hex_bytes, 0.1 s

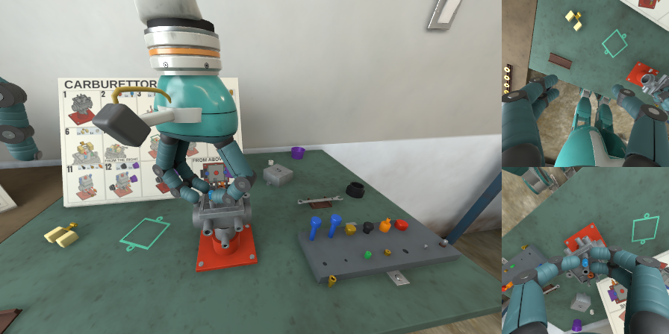R -57 146 177, 0 100 0, -93 0 37, 13, tips 0 -16 130, 12 14 131, -12 14 131. L -272 62 133, 0 100 1, 88 0 48, 80, tips 0 49 146, 12 -48 146, -12 -48 146. Base. Head -9 29. Camera 282, 0 48 88, 100 0 0

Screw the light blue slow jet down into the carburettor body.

800800800800800800EFE80083F8008007CE7FF8007CC8028008008008008008005C5800800800800800800800800800800800800800800
